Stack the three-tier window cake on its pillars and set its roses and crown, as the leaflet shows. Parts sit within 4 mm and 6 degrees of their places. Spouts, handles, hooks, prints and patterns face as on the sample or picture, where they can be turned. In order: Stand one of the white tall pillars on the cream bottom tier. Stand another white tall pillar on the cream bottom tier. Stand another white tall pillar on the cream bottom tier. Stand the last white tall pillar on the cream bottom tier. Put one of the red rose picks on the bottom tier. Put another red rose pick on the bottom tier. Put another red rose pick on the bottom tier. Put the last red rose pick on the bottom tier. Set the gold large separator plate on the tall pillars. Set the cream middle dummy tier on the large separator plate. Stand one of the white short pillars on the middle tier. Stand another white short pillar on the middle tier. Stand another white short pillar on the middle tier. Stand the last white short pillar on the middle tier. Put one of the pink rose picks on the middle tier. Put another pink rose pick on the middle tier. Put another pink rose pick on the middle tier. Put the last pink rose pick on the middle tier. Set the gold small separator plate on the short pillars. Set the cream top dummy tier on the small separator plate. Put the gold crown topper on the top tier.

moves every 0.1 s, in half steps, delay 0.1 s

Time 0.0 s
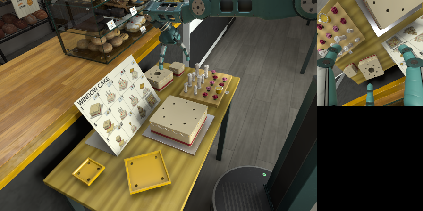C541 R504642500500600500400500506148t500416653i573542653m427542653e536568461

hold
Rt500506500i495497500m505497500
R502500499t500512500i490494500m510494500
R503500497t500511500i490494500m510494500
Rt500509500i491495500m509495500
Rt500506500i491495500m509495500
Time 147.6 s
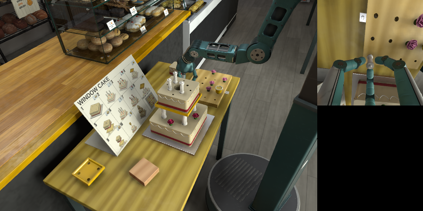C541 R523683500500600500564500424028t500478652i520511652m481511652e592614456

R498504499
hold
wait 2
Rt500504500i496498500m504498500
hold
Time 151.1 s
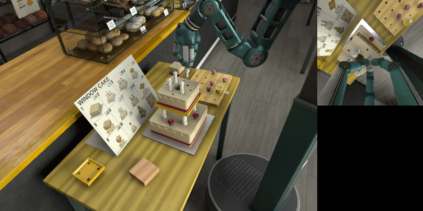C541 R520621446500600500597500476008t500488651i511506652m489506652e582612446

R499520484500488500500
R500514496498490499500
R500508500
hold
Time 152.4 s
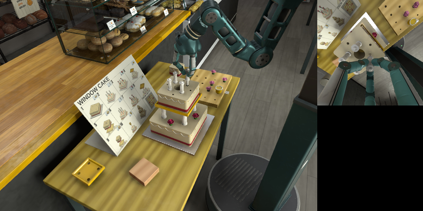C541 R520629444500600499598500482008t500488651i511506652m489506652e587613447

R500528500
R500526500
R500516500
R500506500
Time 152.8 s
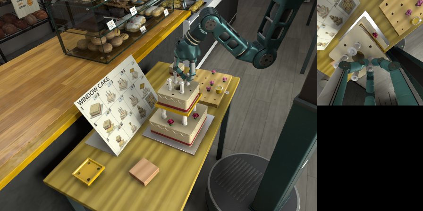C541 R520633444500600499598500482008t500488651i511506652m489506652e591614447

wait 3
Rt500505498i494496497m506496497
Rt500500499i499500500m501500500
Rt500499500i501500500m499500500
Rt500498500i501501500m499501500
Rt500498500i502501500m498501500
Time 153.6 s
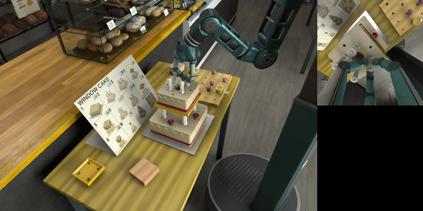C541 R520634444500600499598500482013t500485652i513507652m487507652e591614447

Rt500497500i502501500m498501500
Rt500495500i505503500m495503500
hold
Rt500497500m496502500
Ri502501500
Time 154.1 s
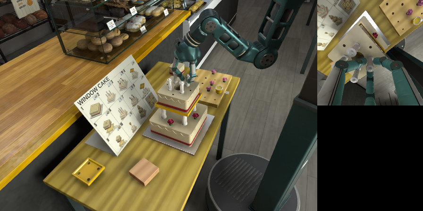C541 R520634444500600499598500482023t500480652i517510652m483510652e591614447

R500494500t500499501
R500484500
R500468500
R500454500
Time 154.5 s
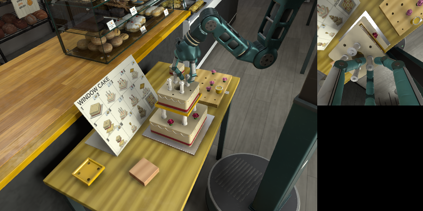C541 R520631444500600499598500482025t500479653i518510652m482510652e589614447

R504450506500502500500t500494500i505503500m495503500
R509454519500510500500
R518472537501518498500i505503500m495503500
R527494556501526498500
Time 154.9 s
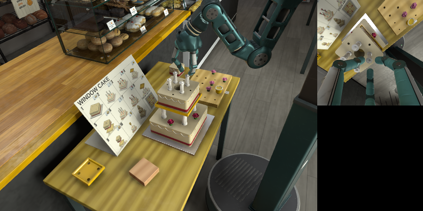C541 R522621447499600499597501476035t500474653i522513652m478513652e584612447

R538516575501530498500
R544530586500532500500
R547538594500534500500
R548544595500534500500
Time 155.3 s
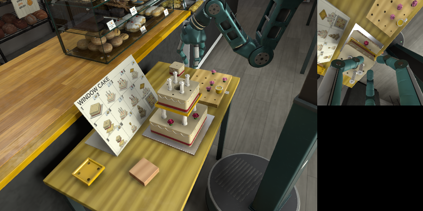C541 R530627465500600499589500454037t500473653i524514652m476514652e593614450

R547548594503532499500
R546552592503532499500
R544554591503532499500
R544554591502532501500
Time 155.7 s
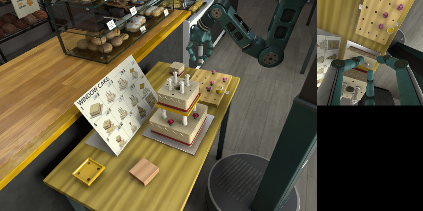C541 R540637484500600499575499434037t500473653i524514652m476514652e603615450

R546556592502532501500
R544556591503532499500
R544558591503534499500
R543558593503534499500
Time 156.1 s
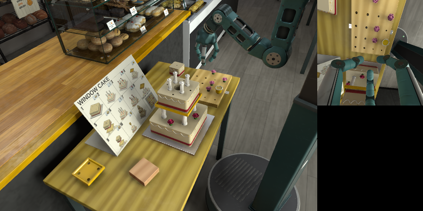C541 R548647501500600499560499420037t500473653i524514652m476514652e606615449

R542560590503530499500
R542562590503526499500
R540564589503526499500
R539566587503530499500
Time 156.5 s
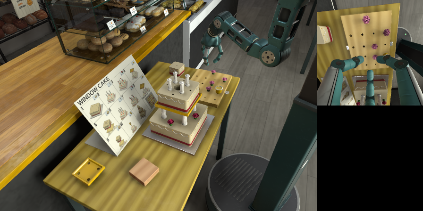C541 R557660519500600499542499409037t500473653i524514652m476514652e603615453

R538570584503532499500
R537574581502532501500
R532576570502530501500
R523576550503528499500
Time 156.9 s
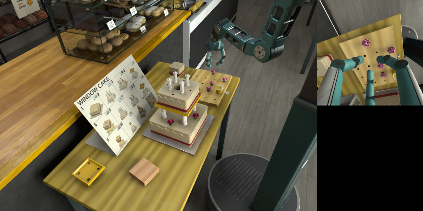C541 R566675536499600499520499402038t500473653i524514652m476514652e599614462

R513568530503520499500
R503558512
R498544504
R498532499
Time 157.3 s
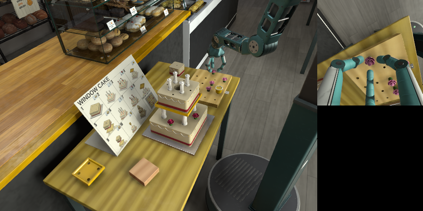C541 R568689542500600500509500400038t500473653i524514652m476514652e597613467

R498518499
hold
hold
hold
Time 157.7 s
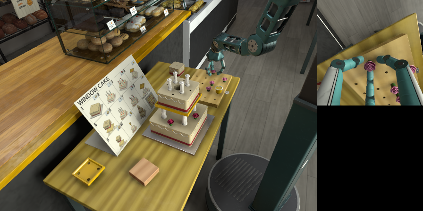C541 R568692542500600500509500400038t500473653i524514652m476514652e597613468

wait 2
R502500501
Rt500503500i498499500m502499500
Rt500506500i496498500m504498500
hold
Rt500506500i496498500m504498500
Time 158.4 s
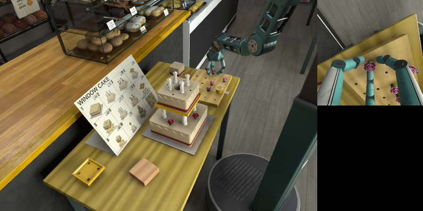C541 R568692542500600500509500400030t500478653i521512652m479512652e597613468

Rt500506500i496498500m504498500
Rt500506500i496498500m504498500
Rt500506500i496498500m504498500
Rt500506500i496498500m504498500
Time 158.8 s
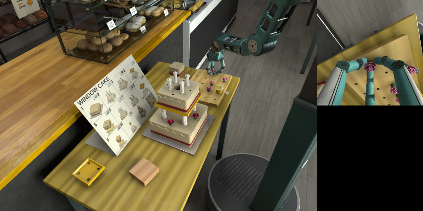C541 R568692542500600500509500400020t500484653i517510652m483510652e597613468

Rt500506500i496498500m504498500
Rt500504500i496497500m504498500
Rt500502499i498499499m502499499
R500500500t500505497i494497497m506496497
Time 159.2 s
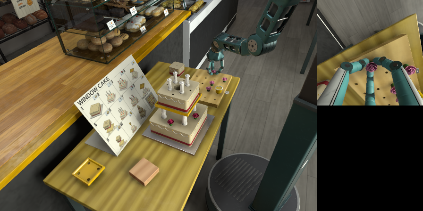C541 R568692542500600500509500400014t500488654i514508653m485509653e597613468

Rt500508495i490495494m510494494
Rt500509495i489494494m511493494
R500496500
R500472500i491495495
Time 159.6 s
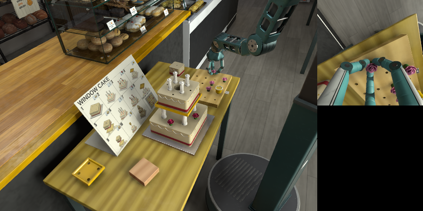C541 R568692542500600500509500400011t500490652i513507652m486508652e597613468

R499446497
R497422492499490497500
R492410483499480497500
R483404470499474497500
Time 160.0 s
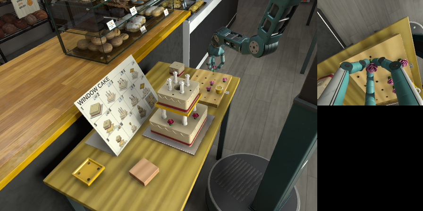C541 R568679541501600500513500401010t500490652i513507652m486508652e599614464

R473406454499472497500
R465412442498474499500
R461420431498476499500
R457428425499478497500
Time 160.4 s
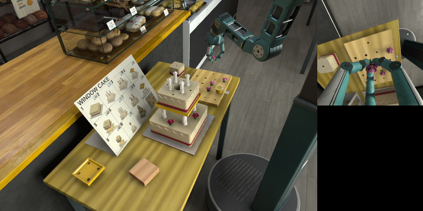C541 R561658529502600501534500406010t500490652i513507652m486508652e600615457

R453436421499478497500
R450442417496474498500
R450446413496472498500
R448450412496470498500
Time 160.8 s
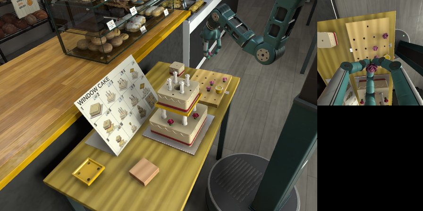C541 R553647514503600501548499412010t500490652i513507652m486508652e601615454

R447454409496470498500
R446458411496468498500
R446460411496466498500
R446462411496466498500m511493494
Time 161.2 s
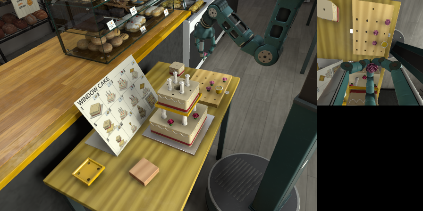C541 R541636493505600501569497428010t500490652i513507652m486508652e598615453

R445464409496466498500
R444466408496468498500
R444468406496468498500
R446470407496468498500
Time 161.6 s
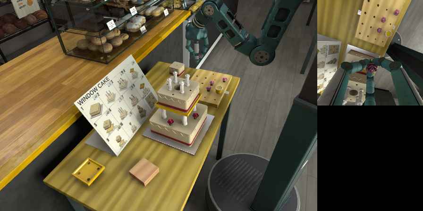C541 R531630477506600501582496443010t500490652i513507652m486508652e589614453

R447472409496466498500
R446474411496466498500
R447478409496468498500
R444482406496470500500
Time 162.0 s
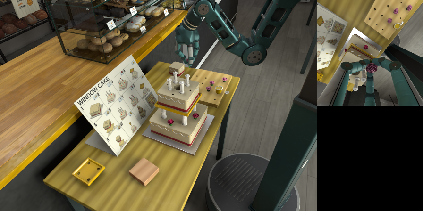C541 R520624458507600501594494465010t500490652i513507652m486508652e578611449

R445488404496470500500
R447500405496470498500
R450514413496472498500
R460532433496476500500
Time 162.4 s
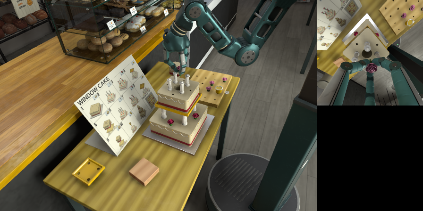C541 R509623438509600501599492487010t500490652i513507652m486508652e569607442

R474542455497482501500
R488540479497488501500
R496526494497492501500i491496496m511492494
R499514502i491496496m511492494
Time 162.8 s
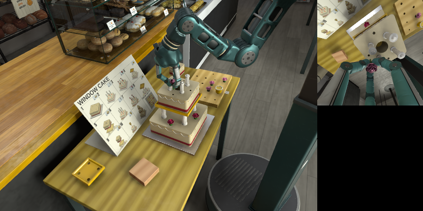C541 R504631429509600500600491499010t500490652i513507652m486508652e571607441

Ri491496496m511492494
R500500500i491496496m510492494
Rt499507497m510492494
Rm510492494
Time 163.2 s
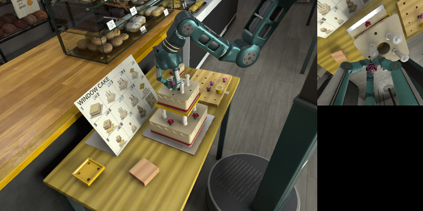C541 R504631429509600500600491500010t500490652i513507652m486508652e571608441

Rm511492494
Ri491496495m510492493
Ri491496495m510492493
R500502500i491496495m510492493
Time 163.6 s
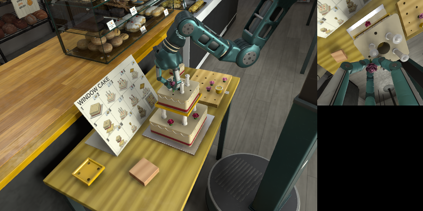C541 R504631429509600500600491500010t500490652i513507652m487508652e571608441

R498510499502500501500i491496496m510492494
R496518500i491496495m510492494
R497522501i491496495m510492494
R499522502i491496495m510492494
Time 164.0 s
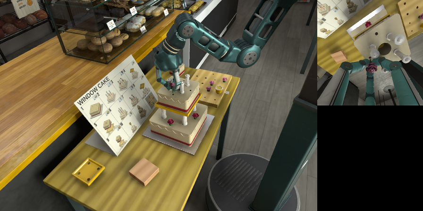C541 R503634429508600501600492500010t500490652i513507652m487508651e572608441

R502522501i491496496m510492494
R500522500i491496496m510492494
R500514500i491496496m510492494
R500506500t499507496i491496496m510492494
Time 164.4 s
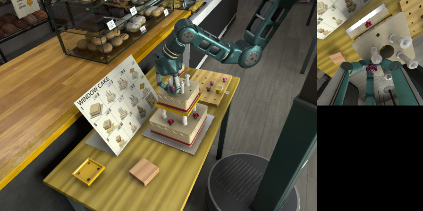C541 R503638429508600501600492500010t500490652i513507652m487508651e574609442

Rt499507496i491496496m510492494
Ri491496496m510492494
Rt499507497i491496496m510492494
Rt499507497i491496496m510492494
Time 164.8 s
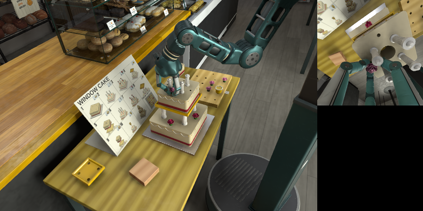C541 R503639429508600501600492500010t500490652i513507652m487508651e574609442

Rt499507497i491496496m510492494
Rt499507497i491496496m510492494
Rt500505498i493497497m508494496
Rt500502499i498499499m503498499
Rt500499500i501500500m499500500
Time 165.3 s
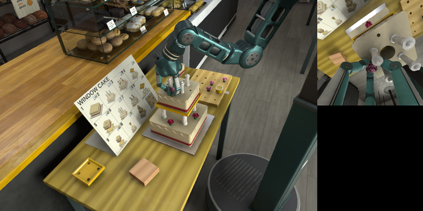C541 R503639429508600501600492500011t500490652i513507652m486508652e574609442

Rt500499500i501501500
Rt500498500i502501500m499501500
Rt500498500i502501500m498501500
Rt500493500i505503500m495503500
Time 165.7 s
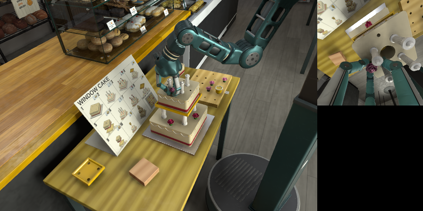C541 R503639429508600501600492500015t500487652i515509652m484509652e574609442

Rt500487500i508505500m491505500
Ri506504500m493504500
Rm497502500
hold
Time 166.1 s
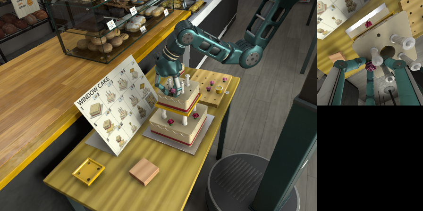C541 R503639429508600501600492500035t500475652i522513652m477513652e574609442

hold
R500498500
R500492500
R500480500
R500466500
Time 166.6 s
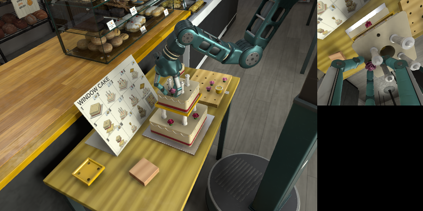C541 R504638429508600501600492500035t500474652i522513652m478513652e573609442

R500452500502500501500t500499500i501501500m499501500
R506438507502508501500
R516430518502518501500t500499500
R532440539502526501500
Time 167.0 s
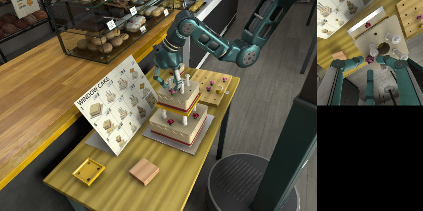C541 R504627430507600501600493496037t500474652i523513652m477513652e569607441

R550462558502528501500
R563486573502528501500
R568504582502530501500
R570518583503530499500
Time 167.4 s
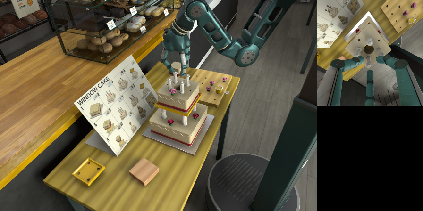C541 R517620445506600500596494473037t500473652i523513652m476514652e575610445

R569526580503530499500
R567532579504532502500
R567538579504532502500
R567540579502530501500
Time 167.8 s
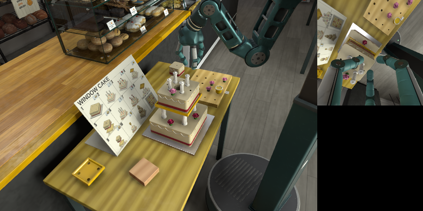C541 R531627462505600500587496452037t500473652i523513652m476514652e591614450

R565542579502530501500
R564544576504530502500
R564546576504532502500
R564548576504532502500
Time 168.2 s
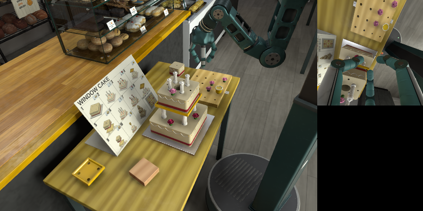C541 R543635476504600500577497436037t500473652i523513652m476514652e606615448

R562550575502532501500
R561548572502532501500
R559548572504532502500
R555546567504530502500
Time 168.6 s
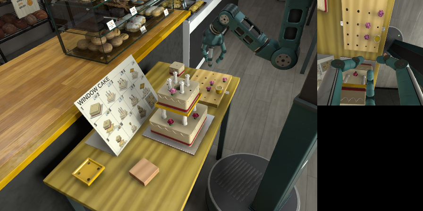C541 R556645492503600499559498419037t500473652i523513652m476514652e614615443

R552546564502530501500
R552552564502530501500
R553558566502530501500
R552568564502526501500
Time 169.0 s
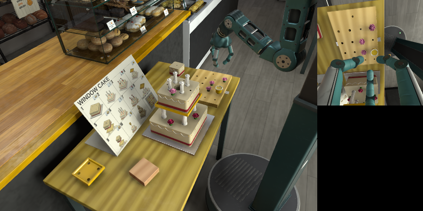C541 R567655505502600499540499408037t500473652i523513652m476514652e613615439

R548576562502524501500
R541584554502524501500
R534588545502528501500
R521588530502526501500
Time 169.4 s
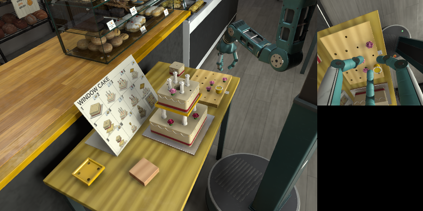C541 R577672517500600499522499402037t500473652i523513652m476514652e609615441

R512580517503522499500
R504568506503514499500
R499554502
R497536501
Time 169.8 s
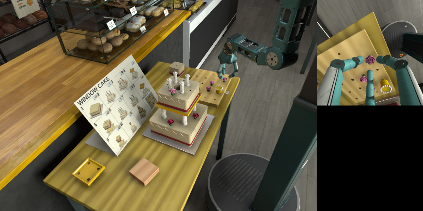C541 R580687520500600500508500400037t500473652i523513652m476514652e608615444

R500522500
R500512500
hold
hold
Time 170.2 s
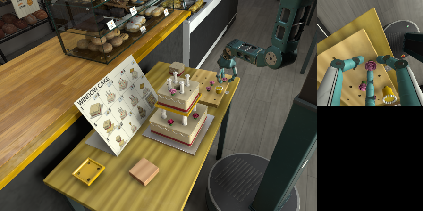C541 R580692520500600500509500400037t500473652i523513652m476514652e607615445

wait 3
R503500499t500503500i498499500m502499500
Rt500505500i496498500m503498500
Rt500505500
Rt500505500i496498500m503498500
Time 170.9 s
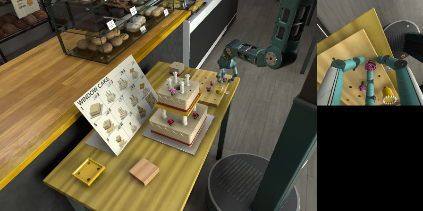C541 R580692520500600500509500400032t500477652i521512652m478513652e607615445

Rt500505500i496498500m503498500
Rt500505500i496498500m503498500
Rt500505500i496498500m504498500
Rt500505500i496498500m504498500
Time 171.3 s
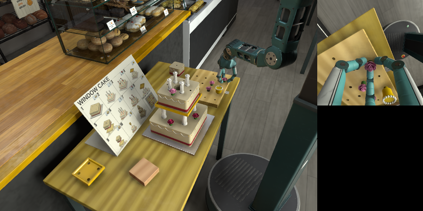C541 R580692520500600500509500400022t500483652i517510652m482511652e607615445

Rt500505500i496498500m504498500
Rt500505500i496498500m504498500
Rt500505500i496498500m504498500
Rt500501499i498499499m501499499
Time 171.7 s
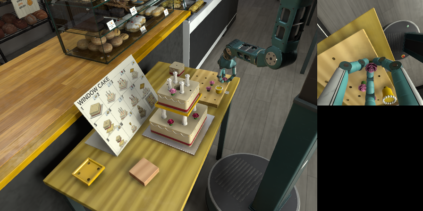C541 R580692520500600500509500400014t500488653i514508653m485509653e607615445

Rt500504498i494497497m505497497
Rt500507496i490494494m509495495
R500496500t500509495i489494493m511494494
R500474500i490494494
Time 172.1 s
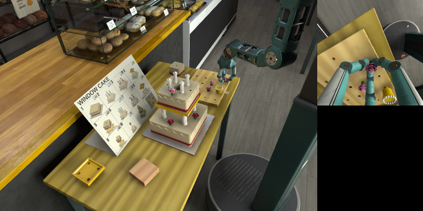C541 R580692520500600500509500400011t500489652i512507652m486508652e608615445

R497446497500498500500
R491428487500492500500
R480422471498484499500t500507497
R468420454498480499500
